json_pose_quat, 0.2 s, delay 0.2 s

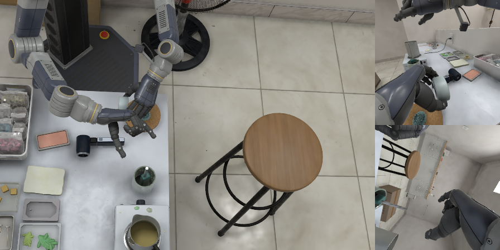R 607 -329 290, 94 -15 -31, 20 98 10, 59, tips 15 -4 124, 15 97 125, 6 43 74, -10 40 66, -22 39 60. L 443 -210 104, -30 -54 -79, -65 72 -25, 62, tips 15 -10 125, 21 -87 125, 4 -87 125, -12 -81 122, -28 -83 109. Camera 873 -707 1560, -15 38 -91, 72 68 16
{"right": {"position": [0.607, -0.329, 0.290], "rotation": [0.586, 0.110, 0.803, -0.016], "gripper": 0.059, "thumb": [0.015, -0.004, 0.124], "index": [0.015, 0.097, 0.125], "middle": [0.006, 0.043, 0.074], "ring": [-0.010, 0.040, 0.066], "little": [-0.022, 0.039, 0.060]}, "left": {"position": [0.443, -0.210, 0.104], "rotation": [0.241, 0.302, -0.895, 0.222], "gripper": 0.062, "thumb": [0.015, -0.010, 0.125], "index": [0.021, -0.087, 0.125], "middle": [0.004, -0.087, 0.125], "ring": [-0.012, -0.081, 0.122], "little": [-0.028, -0.083, 0.109]}}

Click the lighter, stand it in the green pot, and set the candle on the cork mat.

{"right": {"position": [0.606, -0.329, 0.290], "thumb": [0.016, -0.004, 0.124], "little": [-0.021, 0.039, 0.060]}, "left": {"position": [0.428, -0.232, 0.101], "rotation": [0.124, 0.227, -0.942, 0.213], "gripper": 0.047, "thumb": [0.016, -0.033, 0.122], "index": [0.021, -0.073, 0.125], "middle": [0.004, -0.077, 0.124]}}
